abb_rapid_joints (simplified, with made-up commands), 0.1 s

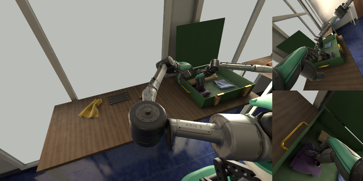R joints 70 28 -78 76 53 -71 51, 574 -97 48, -25 0 -97, 97 0 -25, 0, tips 16 41 124, 22 52 126, 2 46 125, -12 47 122, -28 49 109. L joints 103 70 -99 111 132 -44 -47, 461 136 268, 11 -32 -94, -32 88 -34, 65, tips 15 -7 124, 21 -86 125, 4 -86 125, -12 -87 122, -28 -90 109. Torso joints 324. Base. Camera -45 551 700, 75 -18 -63, -29 -95 -8
T_ROB_R: MoveAbsJ [70.0,27.9,-77.9,76.3,52.9,-71.0,50.6], v10, fine, tool0;
T_ROB_R: g_MoveTo 0.0;
T_ROB_R: Set_thumb [15.5,41.1,124.5];
T_ROB_R: Set_index [22.5,52.2,126.3];
T_ROB_R: Set_middle [2.4,46.5,125.1];
T_ROB_R: Set_ring [-12.2,47.2,121.8];
T_ROB_R: Set_little [-27.9,48.8,109.4];
T_ROB_L: MoveAbsJ [103.3,70.1,-98.6,110.5,131.8,-43.5,-46.8], v10, fine, tool0;
T_ROB_L: g_MoveTo 64.6;
T_ROB_L: Set_thumb [14.9,-6.8,124.4];
T_ROB_L: Set_index [21.0,-86.4,125.4];
T_ROB_L: Set_middle [4.0,-86.4,125.5];
T_ROB_L: Set_ring [-12.3,-87.0,121.8];
T_ROB_L: Set_little [-27.6,-89.6,109.0];
Set_torso [323.7];
Set_base [0.0,0.0,0.0];

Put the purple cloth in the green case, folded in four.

T_ROB_R: MoveAbsJ [71.1,27.0,-79.4,74.0,55.1,-70.4,49.7], v100, fine, tool0;
T_ROB_R: Set_thumb [18.2,69.8,110.6];
T_ROB_R: Set_index [19.3,34.0,118.4];
T_ROB_R: Set_middle [4.5,38.8,120.8];
T_ROB_R: Set_ring [-12.3,47.4,121.9];
T_ROB_R: Set_little [-27.8,49.6,109.4];
T_ROB_L: MoveAbsJ [103.4,70.1,-98.6,110.6,131.8,-43.6,-46.8], v10, fine, tool0;
T_ROB_L: Set_thumb [15.1,-6.4,124.4];
T_ROB_L: Set_index [20.9,-86.5,125.4];
T_ROB_L: Set_little [-27.6,-89.7,109.4];
